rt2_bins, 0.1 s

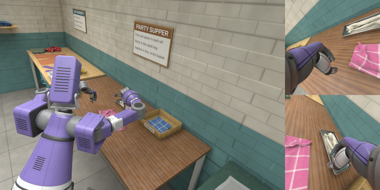R 682 -155 117, 3 1 -100, 98 20 3, 25, tips 15 27 124, 21 67 125, 4 66 125, -12 67 122. L 654 143 117, 3 0 -100, -100 2 -3, 26, tips 15 -26 124, 21 -68 125, 4 -67 125, -12 -68 122. Base. Camera -584 -596 937, 86 20 -46, 26 -96 7

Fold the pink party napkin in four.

0 128 129 127 128 128 132 166 128 124 128 128 132 128 128 133 128 128 133 128 126 125 127 128 128 130 163 128 133 128 129 124 128 128 123 128 128 123 128 128 128 128
